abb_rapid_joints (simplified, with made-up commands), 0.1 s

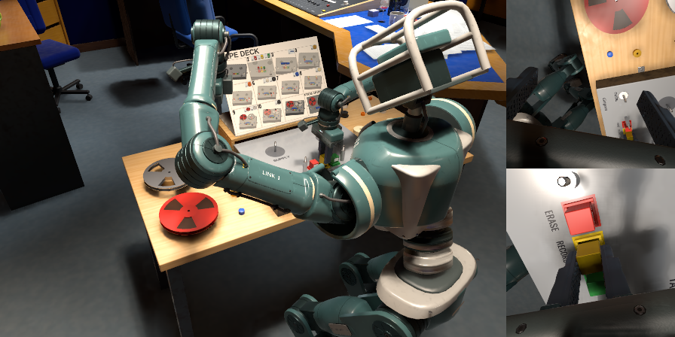R joints 98 36 -92 125 -83 89 15, 336 -95 104, 0 0 -100, 96 -27 0, 23. L joints 147 54 -108 94 -55 116 93, 369 299 374, 0 0 -100, 76 -65 0, 110. Torso joints 266. Base. Camera -332 768 838, 62 -52 -59, -65 -76 -2
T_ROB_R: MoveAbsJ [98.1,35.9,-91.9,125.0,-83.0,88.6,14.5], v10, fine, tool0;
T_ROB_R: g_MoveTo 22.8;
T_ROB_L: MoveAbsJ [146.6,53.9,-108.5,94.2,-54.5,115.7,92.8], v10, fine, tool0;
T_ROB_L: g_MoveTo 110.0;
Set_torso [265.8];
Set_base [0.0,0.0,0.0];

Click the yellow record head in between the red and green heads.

T_ROB_R: MoveAbsJ [97.2,35.9,-92.7,125.2,-84.3,88.0,14.6], v50, fine, tool0;
T_ROB_R: g_MoveTo 0.0;
Set_base [0.0,-0.1,0.0];
